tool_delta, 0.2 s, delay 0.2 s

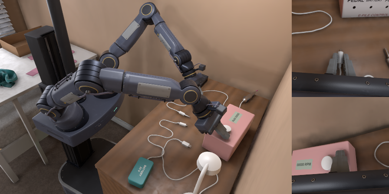R 287 568 492, 66 73 -19, -59 34 -73, 0. L 275 651 796, 42 74 -52, -77 0 -63, 13. Base. Camera 675, 0 63 78, 100 -1 0

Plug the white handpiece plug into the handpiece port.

R489506513498497500500 L557540483504500495487 B500500500
